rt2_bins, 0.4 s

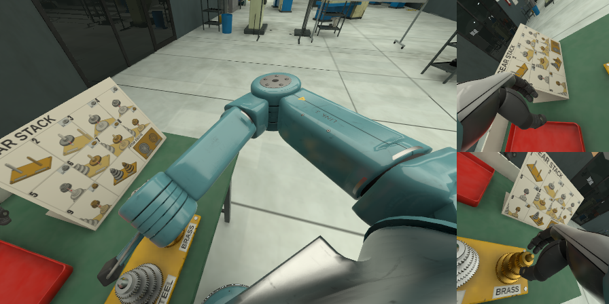R 368 35 126, -1 0 -100, 97 26 -1, 42, tips 14 18 125, 24 75 126, 6 75 125. L 439 298 201, -1 0 -100, -98 18 1, 41, tips 15 -19 124, 23 -74 125, 6 -75 125. Base. Camera 154 -38 522, 60 -32 -73, -48 -88 0

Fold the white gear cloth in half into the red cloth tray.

0 128 128 165 127 127 128 144 128 128 128 128 128 128 128 128 128 128 128 128 128 128 128 147 128 128 128 128 128 128 128 128 128 128 128 128
